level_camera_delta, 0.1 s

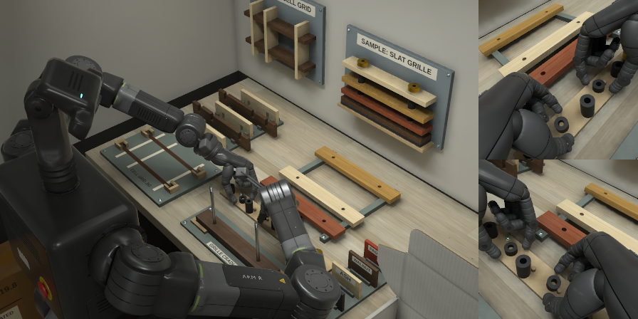R 0 1175 1316, -36 91 22, 53 0 85, 20, tips 15 23 125, 15 71 125, 7 44 74, -10 40 66, -21 39 59. L -58 1176 1385, 9 91 -41, -97 0 -23, 20, tips 15 -22 124, 15 -71 125, 6 -43 74, -10 -40 66, -22 -39 60. Base. Camera 2040, -3 61 80, 100 6 0

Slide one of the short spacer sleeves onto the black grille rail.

R500500500500500500494t500507499i500496500r500500499l500500500 L500500500500500500496t500496500i500505500m500500500r500500500l501499500 B500500500
